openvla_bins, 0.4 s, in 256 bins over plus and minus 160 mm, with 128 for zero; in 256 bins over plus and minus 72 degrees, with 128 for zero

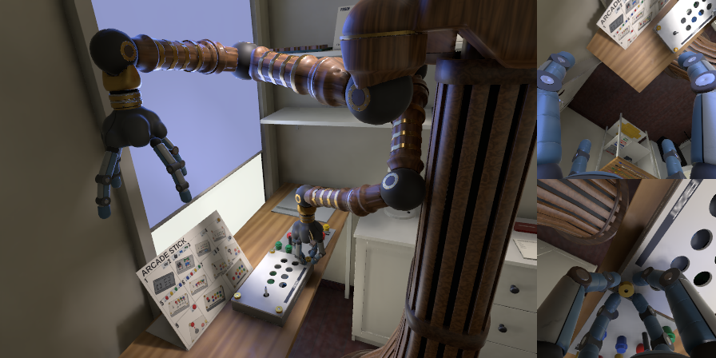R 161 321 1271, 7 92 39, -75 -21 62, 34, tips 0 -26 178, 26 0 179, 0 27 179, -27 0 179. L -270 20 699, 7 92 39, 47 -38 80, 195, tips 0 110 179, 110 0 179, 0 -110 179, -110 0 179. Base. Camera 1722, -7 -92 -39

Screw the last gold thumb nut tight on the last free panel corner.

128 128 128 123 68 102 44 128 128 128 128 128 128 128 128 128 128 128 128 128 128 128 128 128 128 255 128 128 128 128 128 128 128 128 128 128 128 128 128 128 128
